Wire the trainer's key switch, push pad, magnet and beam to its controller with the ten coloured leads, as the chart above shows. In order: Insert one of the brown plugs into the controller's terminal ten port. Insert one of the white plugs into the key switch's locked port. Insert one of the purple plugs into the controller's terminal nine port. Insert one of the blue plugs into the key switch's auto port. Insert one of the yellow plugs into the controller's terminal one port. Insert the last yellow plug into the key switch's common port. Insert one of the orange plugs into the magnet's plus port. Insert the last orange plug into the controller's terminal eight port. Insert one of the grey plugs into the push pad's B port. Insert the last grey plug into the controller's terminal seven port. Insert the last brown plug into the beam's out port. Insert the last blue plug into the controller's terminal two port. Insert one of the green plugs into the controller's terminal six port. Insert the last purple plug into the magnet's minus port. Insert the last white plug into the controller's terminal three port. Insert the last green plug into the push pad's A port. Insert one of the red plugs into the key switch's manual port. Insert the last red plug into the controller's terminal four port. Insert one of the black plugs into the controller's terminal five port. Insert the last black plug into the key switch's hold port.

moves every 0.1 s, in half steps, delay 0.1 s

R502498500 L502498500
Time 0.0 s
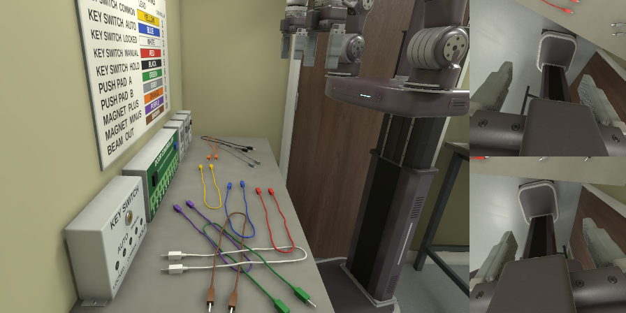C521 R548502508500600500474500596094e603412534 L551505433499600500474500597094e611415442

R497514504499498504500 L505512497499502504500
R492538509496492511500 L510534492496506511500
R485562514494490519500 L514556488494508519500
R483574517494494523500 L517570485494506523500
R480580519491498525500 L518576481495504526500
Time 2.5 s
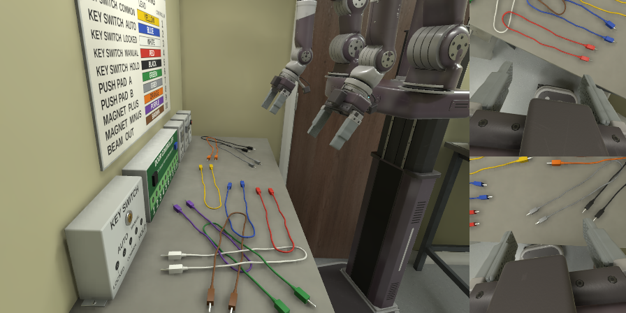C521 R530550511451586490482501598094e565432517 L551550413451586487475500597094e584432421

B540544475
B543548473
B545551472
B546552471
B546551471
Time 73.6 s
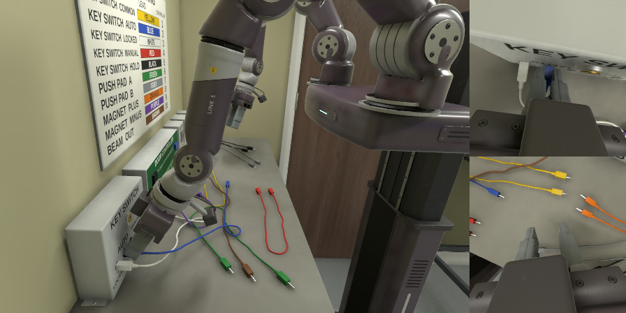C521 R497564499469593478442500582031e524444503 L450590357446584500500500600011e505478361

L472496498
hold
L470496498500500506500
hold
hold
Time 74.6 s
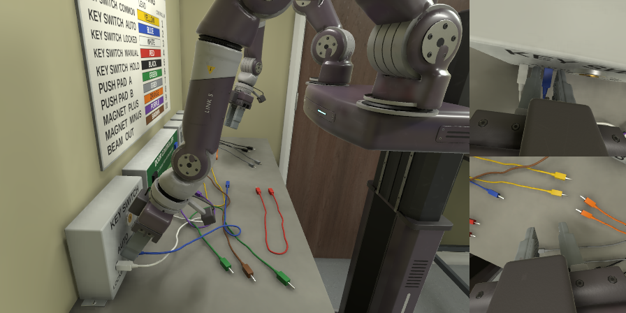C521 R496564499470593478442500582031e524444503 L449590357445584500500500600020e505477361

hold
hold
hold
R498496522495500510500 L514482499
R496496548487500519500 L530464502498500502500
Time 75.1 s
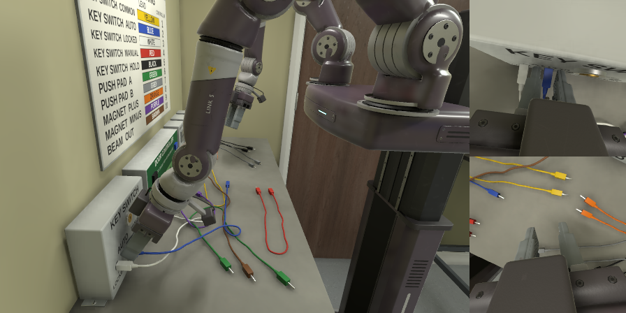C521 R496564499469592478442500582031e524444503 L449590357445583500500500600021e505477360

R495494567482500526500 L551448516498504502500
R497494568480500526500 L565442537500512500503
R499496544487502517500 L566448569500522500500
R501498516 L556464598500532500500
R498498500500500502500 L541482613502538500500
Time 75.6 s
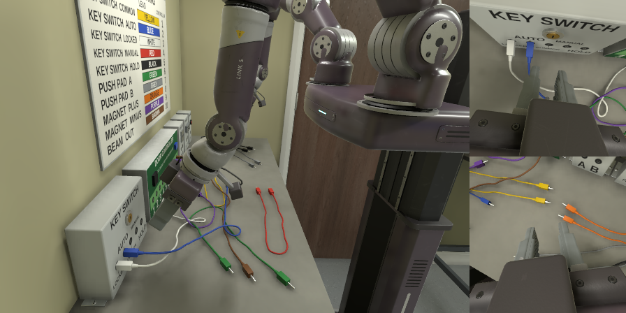C521 R495564513453582466442501582031e532450519 L463577367444582505511501599024e512464364

L530494620502540500503
L524500627502542500500
L522502631502544500500
L520502629502544500500
L520502627502542500500
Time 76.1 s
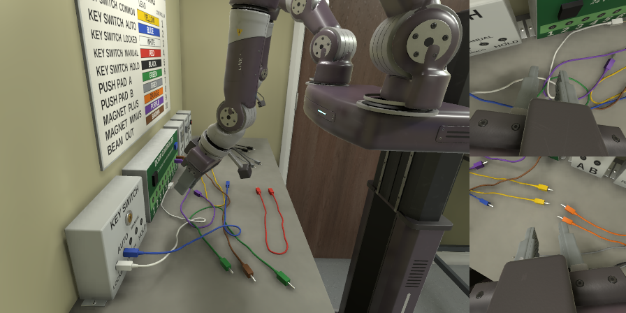C521 R495564513453582466442501582031e532450519 L469576400449583525546501589027e514461381

L520502627504542500500
L520504627504544500503
L522504627502544500500
L522504627502544500500
L522502627502544500500
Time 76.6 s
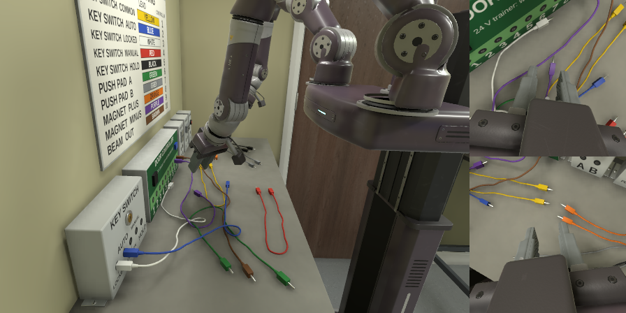C521 R495564513453582466442500582031e532450519 L473577434462582542575501566030e515464398

L522502625504542500500
L524502625504542500500
L523502619502542500500
L520502601502536500500
L516502581502528500500
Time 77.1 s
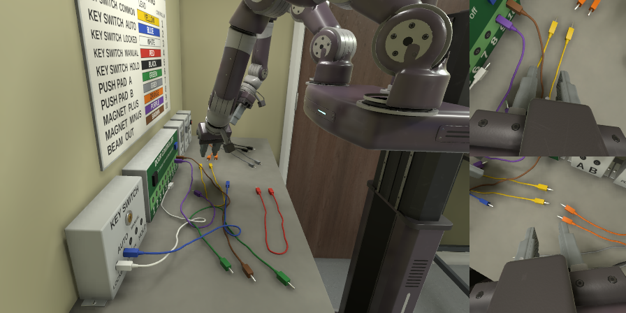C521 R495564513453582466442500582031e532450519 L478578467480582554594501534030e515469414

L512500545502516500500
hold
hold
hold
hold
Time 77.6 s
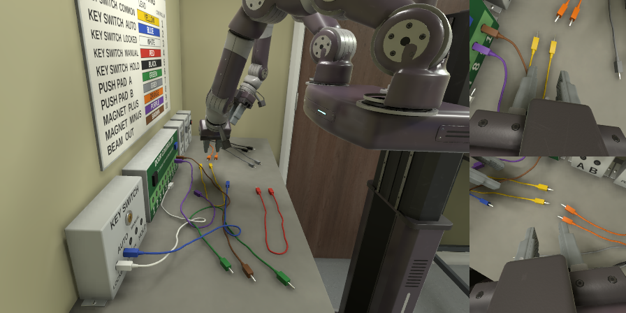C521 R495564513453582466442500582031e532450519 L480578475485582556597500525030e515472419

R502498498
B500496500
B499486500
B498474500
B498468500
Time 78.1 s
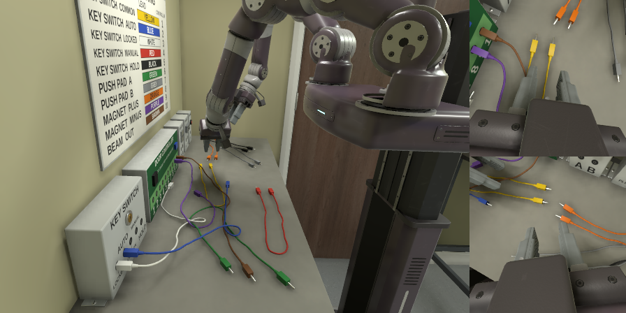C521 R495563517453582467442500582031e533450524 L480578479485581557597500525030e515472425

B498473500
B499486500
hold
hold
hold
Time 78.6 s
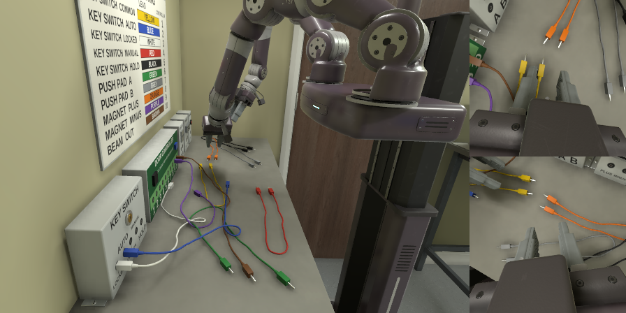C521 R496564526453582466442501582031e533450531 L480578488485582556597501525030e515472432

hold
hold
hold
L502498498
hold
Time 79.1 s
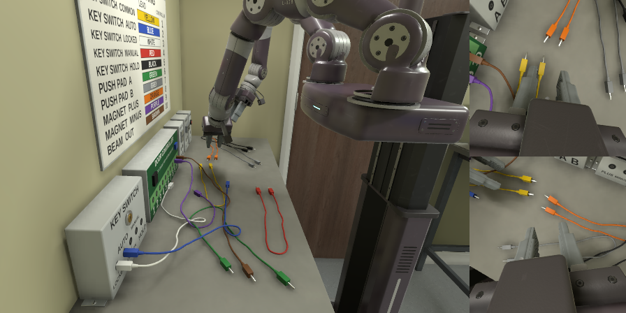C521 R496564526453582466442501582031e533450532 L481578488485582556597501525030e516472432

hold
hold
L499522508
L493548517500502500500
L491564517500504500500
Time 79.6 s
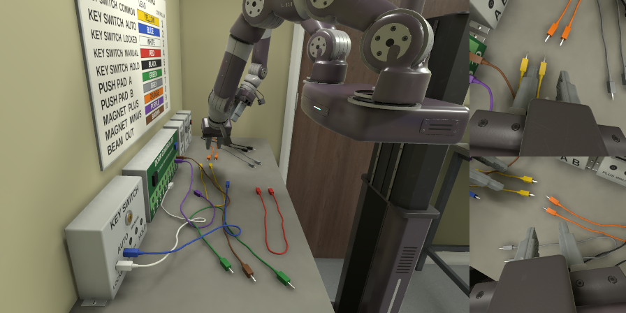C521 R496564525453582466442500582031e533450531 L480582489486582556597500524030e515474433

L489562515
L493556511500502500500
L496548506
L500534502
L502522498
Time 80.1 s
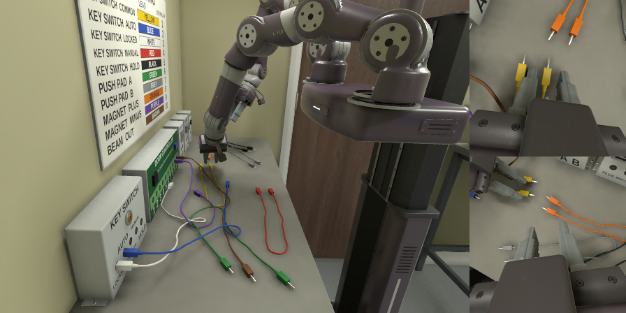C521 R496564525453582466442500582031e533450531 L478597492488582556598500522030e513490435

L500514498
L502512498500498500486
L500508498
L502504498
L502504498
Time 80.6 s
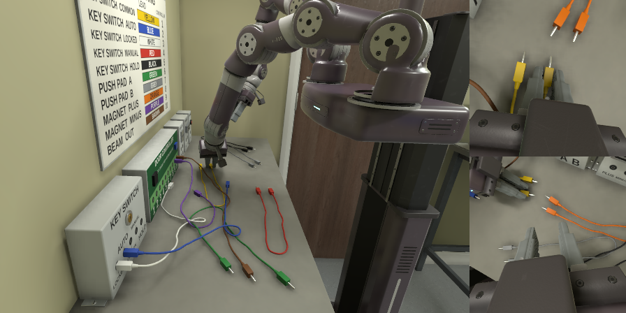C521 R496564525453582466442501582031e533450531 L477601492487582556597500523016e513495436

L502502498
L502502498
L502504498
hold
hold
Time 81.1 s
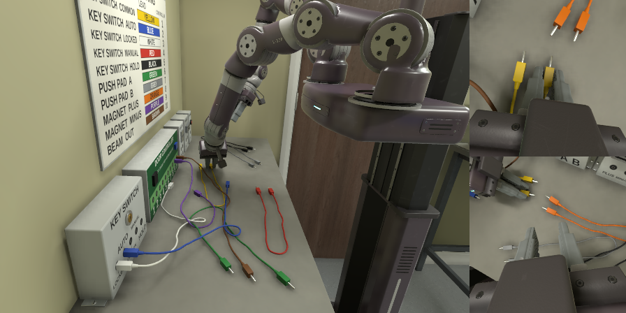C521 R496564525453582466442500582031e533450531 L477601492487582556597500523015e513495436

L504504498500500500484
hold
hold
L504504498
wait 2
L509472493
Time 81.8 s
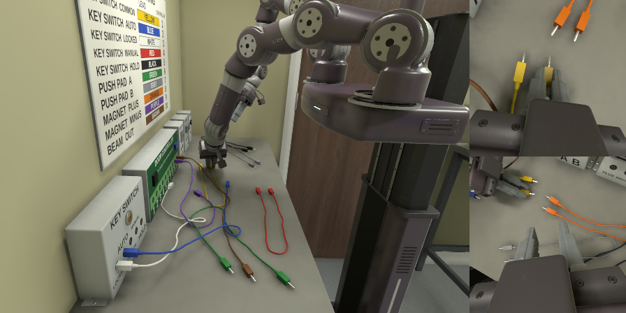C521 R496564525453582466442500582031e533450531 L477601492486582556597500523011e513495436

L519438486500496500500
L536414471500490500500
L558416451500484500500
L573430434500480500500
L578448422498478498500
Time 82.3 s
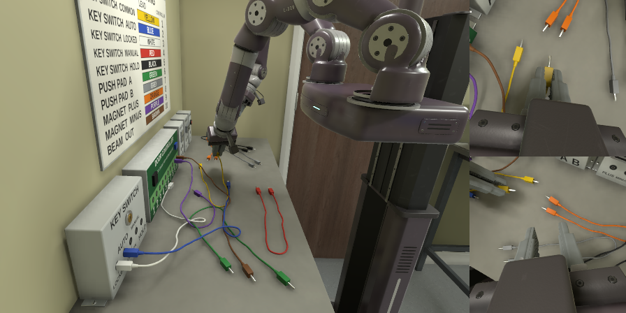C521 R496564526453582466442501582031e533450531 L486584485481581555595501532011e517478433

L569464406498480498500
L554474393498484498500
L539480383500486500500
L529486381500488500500
L523490380500492500500
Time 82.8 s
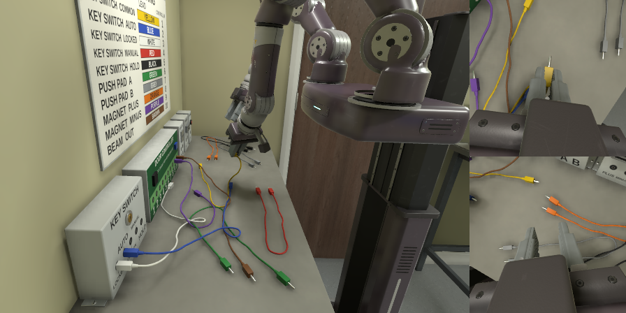C521 R496564525453582466442501582031e533450531 L501576456473582551588500547011e526461419

L519492378500492500500
L513492379
L509494379498494498500
L506496377500494500500
L504498377500496500500
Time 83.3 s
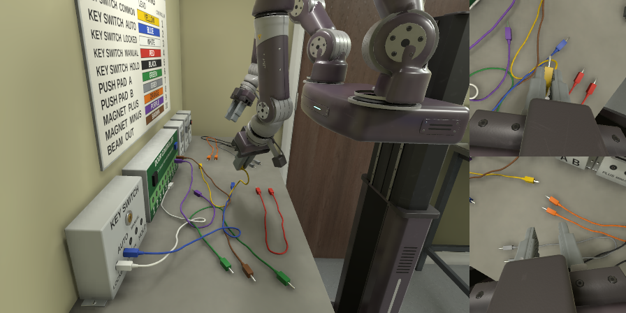C521 R496564525453582466442501582031e533450531 L503575423470582550586500551011e520459394

L503498379500496500500
L503498379
L502498377500496500500
L502498377498496500500
L502498377498496500500
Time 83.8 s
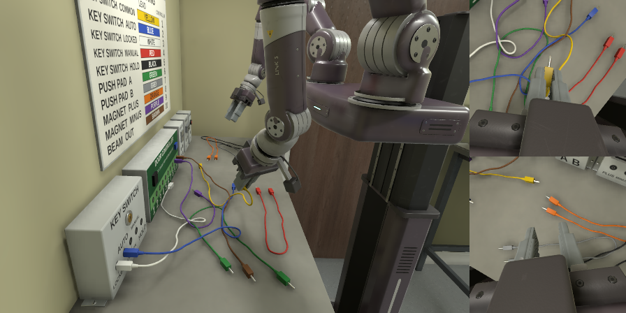C521 R496564525453582466442501582031e533450532 L503574392469581549584500554011e521459362

L501498380498494500500
L496498396500490500500
L486500423498484498500
L463500491498464498500
Re500500502 L440498557498446500500e481498594
